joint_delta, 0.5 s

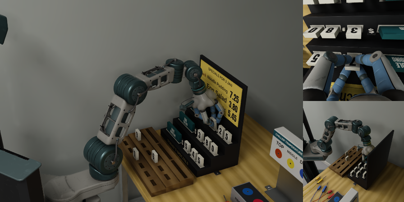R joints 33 -12 23 74 25 60 -52, 641 -349 157, 24 -32 -92, 97 16 20, 19, tips 0 -18 157, 19 0 157, 0 19 158, -21 0 157. Torso joints 537. Base. Camera -805 -851 1101, 76 42 -49, 49 -87 0

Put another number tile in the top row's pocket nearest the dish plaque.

R511488484556467438536485t500503499i494500497m502494497r504499499 B500500500
